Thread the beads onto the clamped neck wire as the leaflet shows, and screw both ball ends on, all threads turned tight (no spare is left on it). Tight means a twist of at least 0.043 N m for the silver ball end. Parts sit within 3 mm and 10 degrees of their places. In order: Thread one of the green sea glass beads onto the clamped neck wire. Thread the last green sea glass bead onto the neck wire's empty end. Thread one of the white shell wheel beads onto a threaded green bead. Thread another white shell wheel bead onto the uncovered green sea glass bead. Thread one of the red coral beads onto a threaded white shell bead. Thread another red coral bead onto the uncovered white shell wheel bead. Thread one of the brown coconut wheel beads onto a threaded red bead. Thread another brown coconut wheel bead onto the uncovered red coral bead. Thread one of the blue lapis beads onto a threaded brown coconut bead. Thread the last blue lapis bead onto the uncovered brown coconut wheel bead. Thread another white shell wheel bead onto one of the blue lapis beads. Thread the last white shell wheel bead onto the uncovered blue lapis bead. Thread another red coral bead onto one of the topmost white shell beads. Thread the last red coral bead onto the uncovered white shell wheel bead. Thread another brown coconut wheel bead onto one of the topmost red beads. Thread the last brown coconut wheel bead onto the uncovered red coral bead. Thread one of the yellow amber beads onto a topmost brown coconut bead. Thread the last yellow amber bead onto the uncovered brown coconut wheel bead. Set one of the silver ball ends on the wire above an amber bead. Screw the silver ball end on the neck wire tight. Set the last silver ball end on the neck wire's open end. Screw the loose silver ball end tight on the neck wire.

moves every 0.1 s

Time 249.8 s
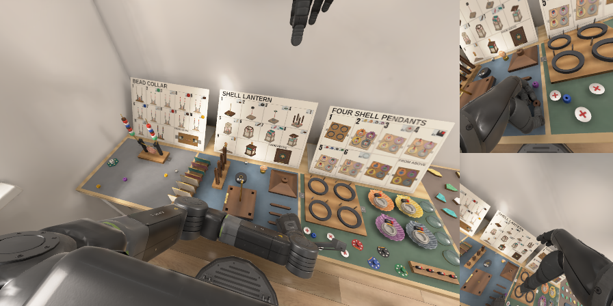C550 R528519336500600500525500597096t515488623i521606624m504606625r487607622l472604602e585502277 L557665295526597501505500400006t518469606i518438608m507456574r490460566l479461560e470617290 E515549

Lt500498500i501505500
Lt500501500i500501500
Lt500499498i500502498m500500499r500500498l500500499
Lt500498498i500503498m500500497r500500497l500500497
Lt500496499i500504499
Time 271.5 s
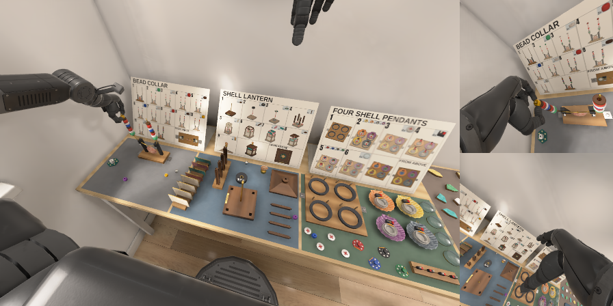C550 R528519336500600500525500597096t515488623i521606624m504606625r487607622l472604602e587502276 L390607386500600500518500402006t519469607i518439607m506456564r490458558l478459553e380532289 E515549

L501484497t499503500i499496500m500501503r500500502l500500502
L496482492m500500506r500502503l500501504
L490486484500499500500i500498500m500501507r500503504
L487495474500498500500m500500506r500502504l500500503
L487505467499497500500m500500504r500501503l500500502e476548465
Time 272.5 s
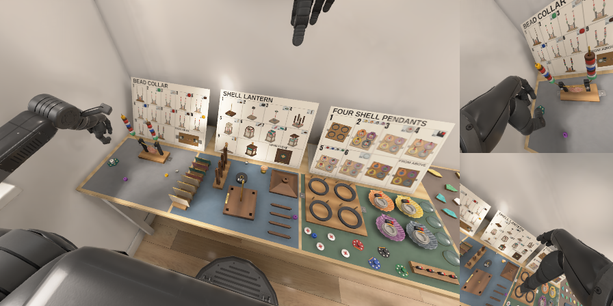C550 R528519336500600500525500597096t515488623i521606624m504606625r487607622l472604602e587502277 L385615362500600501532501405011t518472607i518435607m506457574r490461565l478460558e370574263 E515549

L528538475499490500500r500499501l501501501
L533537480499491500500
L536536485500491500500
L539535490500492500500
L542533493500493500500
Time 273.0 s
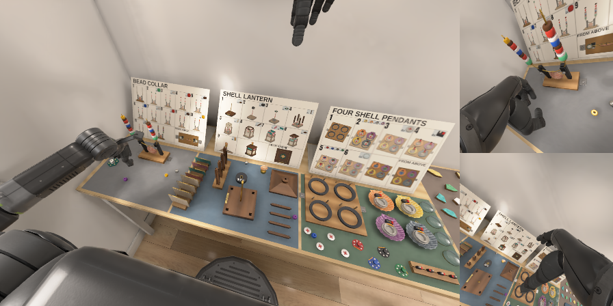C550 R528519336500600500525500597096t515488623i521606624m504606625r487607622l472604602e587502277 L402634353500600500547500412011t518472607i518435607m506457574r490460566l479461559e373583262 E515549

L544531496500494500500
L545531499500495500500
L541529501499497500500
L535526502499498500500
L525522502500499500500
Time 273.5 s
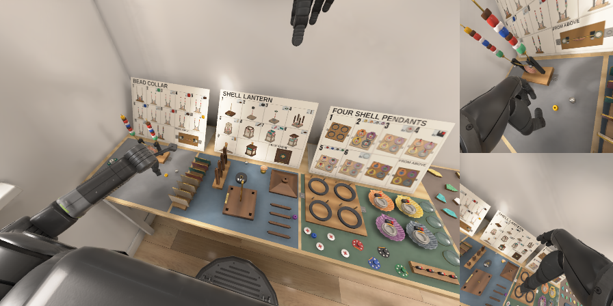C550 R528519336500600500525500597096t515488623i521606624m504606625r487607622l472604602e586502277 L422650353500600500554500416011t518472607i518435607m506457574r490460566l479461559e387602269 E515549

L516521501
L507517500
L501511501
L498506500
hold
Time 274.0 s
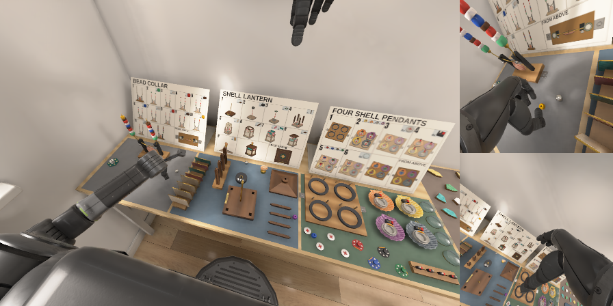C550 R528519336500600500525500597096t515488623i521606624m504606625r487607622l472604602e586502277 L426658354500600500554500416011t518472607i518435607m506457574r490460566l479461559e391607269 E515549

hold
hold
hold
L500504499
L500510499
L500514498
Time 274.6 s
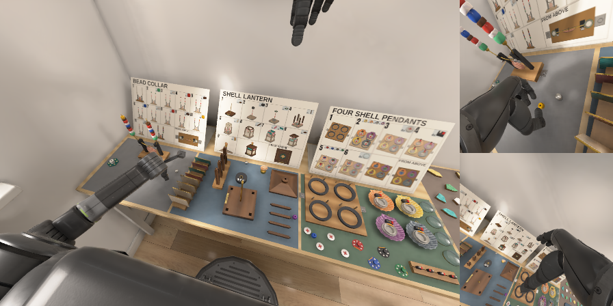C550 R528519336500600500525500597096t515488623i521606624m504606625r487607622l472604602e586502277 L425660354500600500554500416011t518472607i518435607m506457574r490460566l479461559e391608269 E515549

L500514499
L501510499
L501505500
L501501500
L500500499
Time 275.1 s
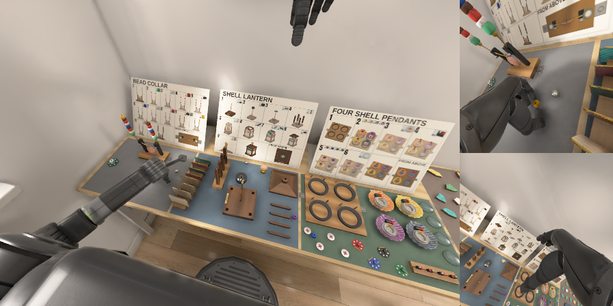C550 R528519336500600500525500597096t515488623i521606624m504606625r487607622l472604602e586502277 L425665353500600500554500416011t518472607i518435607m506457574r490460566l479461559e393609268 E515549

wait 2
Lt499500500i499499501
hold
Lt500497500i500502501
Lt500495500i500504501
hold
Li501505500
Lt500498500i501505500
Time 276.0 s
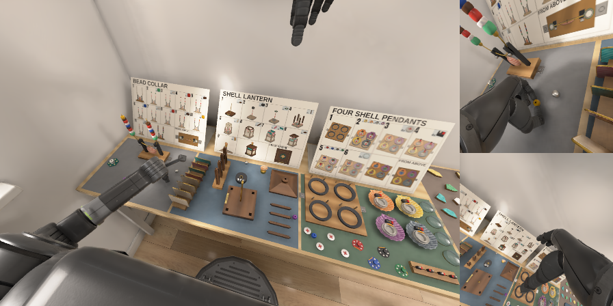C550 R528519336500600500525500597096t515488623i521606624m504606625r487607622l472604602e586502277 L425665354500600500554500416004t518467607i518438608m506457574r490460566l479461559e393609268 E515549

Li501505500
Lt500502500i500501500
Lt500500498i500502498m500500499r500500499l500500499
Lt500498498i500502498m500500497r500500497l500500497
L501498499t500496498i500503499
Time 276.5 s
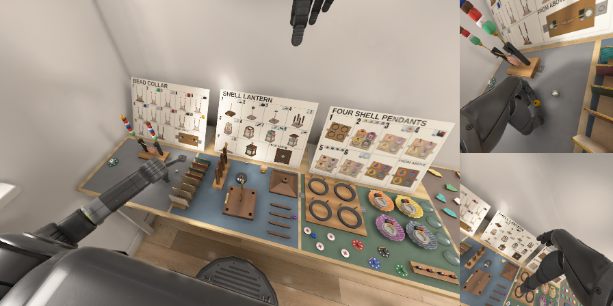C550 R528519336500600500525500597096t515488623i521606624m504606625r487607622l472604602e586502277 L425665353500600500554500416003t517467606i518441607m506457573r490460565l479461558e393609268 E515549

L501496500t501497499m500500497r500500497
L501494500m500500497r500500497l501499498
L501491500t501497499i501504499m500500497l501499498
L501487500500501500500t500497499m500500497r500500497l500499498
L500481501500502500500m500500497r500500497l500500498e491490504
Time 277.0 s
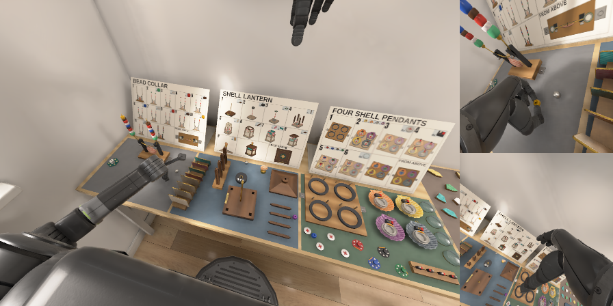C550 R528519336500600500525500597096t515488623i521606624m504606625r487607622l472604602e586502277 L425662353500600500554500416002t518466606i519441608m506457568r490460561l479460555e392608268 E515549

L499471503500507500500
L499462504500512500500m500499498r500499498l500499498
L499458505500516500500
L500458506500518500500
L501459507500519500500m500500499r499499499
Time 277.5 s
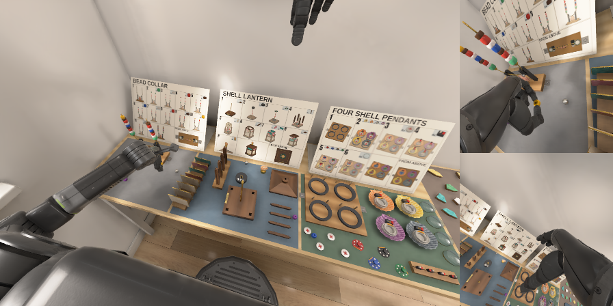C550 R528519336500600500525500597096t515488623i521606624m504606625r487607622l472604602e586502277 L425644356500600500535500406002t518466606i519442608m506456565r491459558l478459552e383597271 E515549

L502459507500519500500
L504456508500519499500
L507454510500517499500
L509451513500513500500
L509449516500507500500
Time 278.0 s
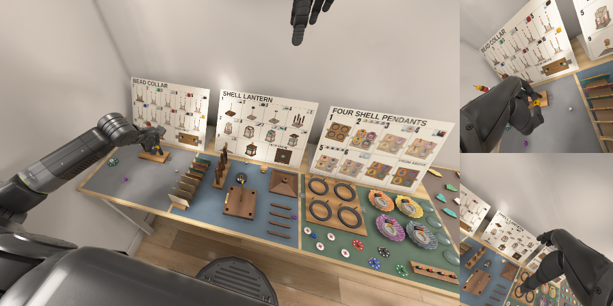C550 R528519336500600500525500597096t515488623i521606624m504606625r487607622l472604602e586502277 L426624360500600500507500400002t518466606i519442608m506456565r490458557l478458552e377583276 E515549

L504451521500499500500
L498458526500492500500
L488467528500489500500
L481477527500490500500
L478485522500494500500
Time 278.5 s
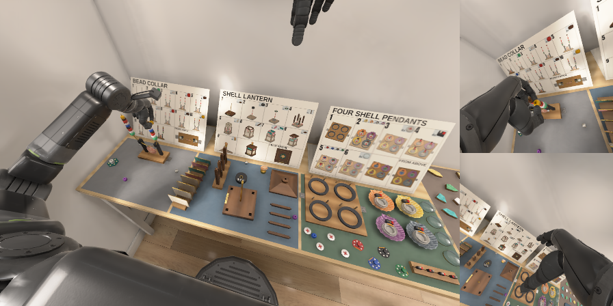C550 R528519336500600500525500597096t515488623i521606624m504606625r487607622l472604602e586502276 L423602373500600500515500401002t518466606i519442608m506456565r490458557l478458552e384582289 E515549

L480491517501497500500
L486495510
L492497505
L497498502
hold
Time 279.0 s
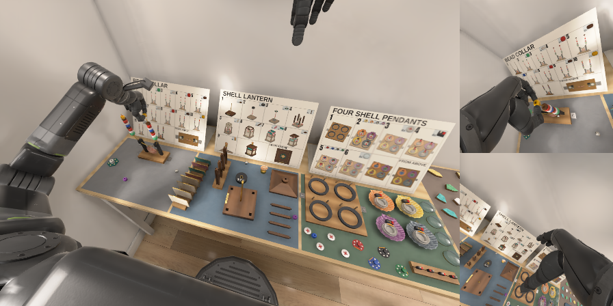C550 R528519336500600500525500597096t515488623i521606624m504606625r487607622l472604602e586502276 L417600379501600500518500402002t518466606i519442608m506456565r490458557l478458552e385581291 E515549

hold
hold
L500501498
L500504498
L500506498
L501507499
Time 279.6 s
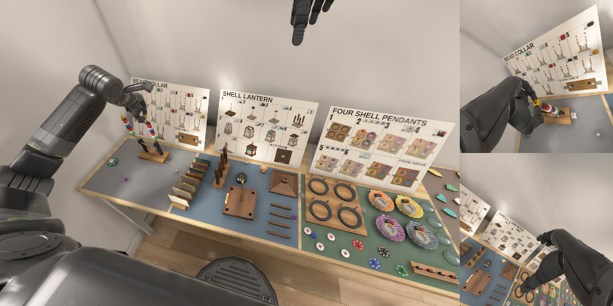C550 R528519336500600500525500597096t515488623i521606624m504606625r487607622l472604602e586502276 L416602379500600500518500402002t518466606i519442608m506456565r490458557l478458552e384582290 E515549

L501507499
L501507499
hold
hold
L501499499t501497500i500504498r500499500
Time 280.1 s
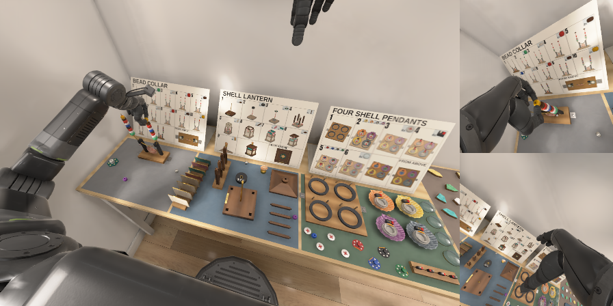C550 R528519336500600500525500597096t515488623i521606624m504606625r487607622l472604602e586502276 L416605379500600500518500402002t518466606i519442608m506456565r490458557l478458552e384583289 E515549

hold
hold
hold
L501501499t500498499i500502499
L501503499t500500499i500500501
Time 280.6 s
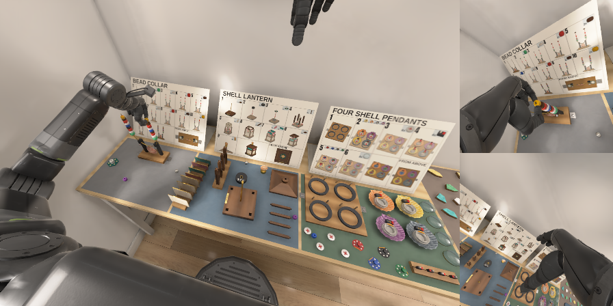C550 R528519336500600500525500597096t515488623i521606624m504606625r487607622l472604602e586502276 L416606379500600500518500402003t518467607i518442608m506456565r490458557l478458552e384583289 E515549

L500504499t500501500i500499500
L500503499t500502500i500498500
Lt500503500i500498499
L501497498t500503500i500497500
L501492498t500504500i499494500m500501504r500500502l500501502
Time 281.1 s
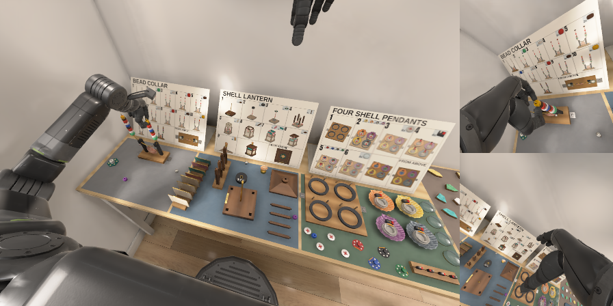C550 R528519336500600500525500597096t515488623i521606624m504606625r487607622l472604602e586502276 L416607379500600500518500402007t518470607i518439608m506456565r490458557l478458552e384583289 E515549

L501487499m500500506
L501483499t499501500m500500506r500503504l501502504
L501480499m500500505r500502504l500501502
L501483499m500500504r500501503
L501488499r500500502l500500502
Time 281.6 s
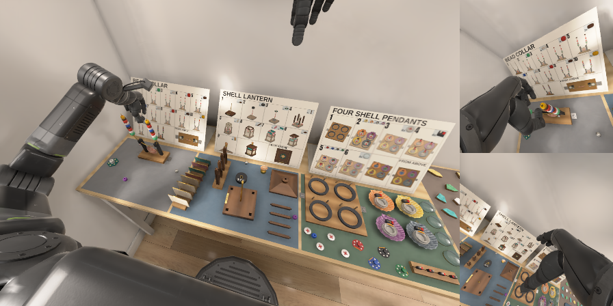C550 R528519336500600500525500597096t515488623i521606624m504606625r487607622l472604602e586502276 L416600379500600501518500402012t517472607i517434608m506457573r490460562l478460556e385581291 E515549

Lr500500502
Lr500500502
L500498499r500500502l501500502
Lr500500502
hold
Lt501503504i500496506m499500505
